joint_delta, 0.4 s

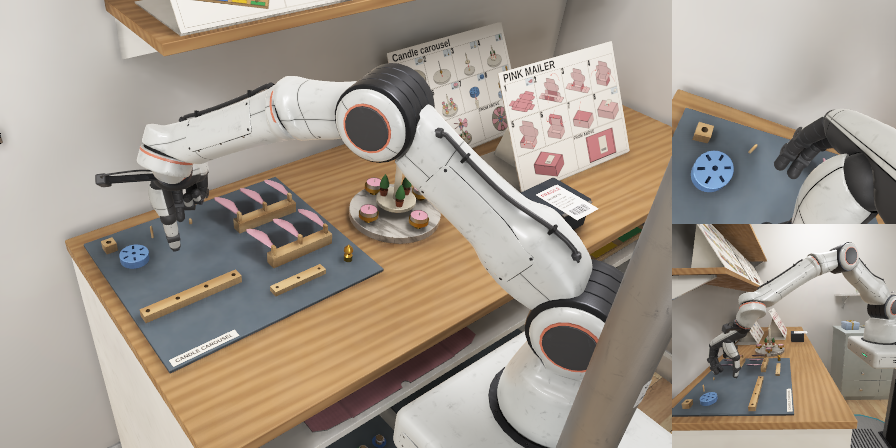R joints -24 49 71 -57 49 64, 802 231 90, 0 -2 -100, 91 -41 1, 68, tips 22 22 177, 34 111 178, 9 111 178, -14 57 94, -31 55 84. Torso joints 585. Base. Camera -215 617 898, 63 -49 -60, -59 -80 4

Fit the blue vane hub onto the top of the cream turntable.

R473626319538517426499t500501500m500500500r500500500l500500500 B500500500
